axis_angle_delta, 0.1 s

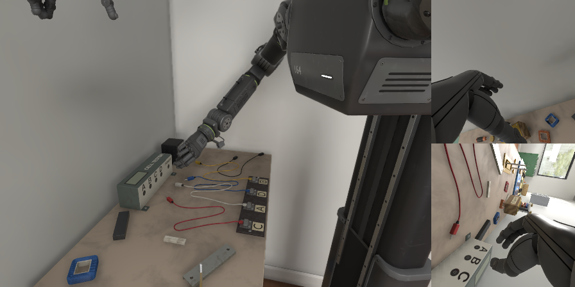R 390 -292 131, 82 -4 -58, 4 100 -1, 24, tips 12 22 104, 20 58 105, 5 58 105, -8 34 56, -18 33 50. L 511 -15 531, 0 0 -100, -100 0 0, 81, tips 13 10 103, 18 -89 104, 3 -90 105, -11 -90 102, -24 -88 86. Base. Camera 336 434 487, -9 -92 -37, -100 9 1

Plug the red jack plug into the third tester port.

right position: -0.1 0.9 -2.3; rotation: -0.48 -0.15 0.86 12.7; gripper: 2.4; thumb: 0.0 0.0 0.0; index: 0.0 0.0 0.0; middle: 0.0 0.0 0.0; little: 0.0 0.0 0.0
left position: 0.0 0.0 0.0; rotation: 0.20 0.97 -0.14 0.1
base: 0.0 0.0 0.0
